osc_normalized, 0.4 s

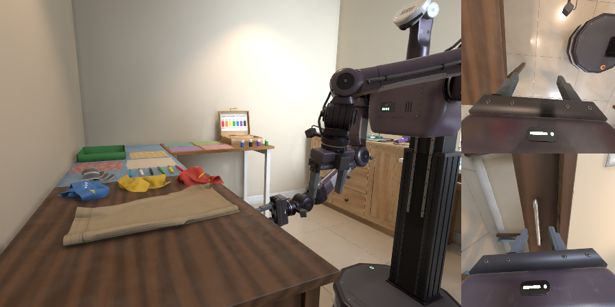R 648 -134 51, 99 0 -14, 14 1 99, 43. L 585 135 229, 0 -14 -99, -100 0 0, 81. Base. Camera 1092 659 451, -38 -91 -17, -92 39 0

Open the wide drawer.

[0.089, -0.003, -0.014, 0.000, 0.000, 0.000, 0.22, 0.000, 0.000, 0.000, 0.000, 0.000, 0.000, -0.46, 0.000, 0.000, 0.000]
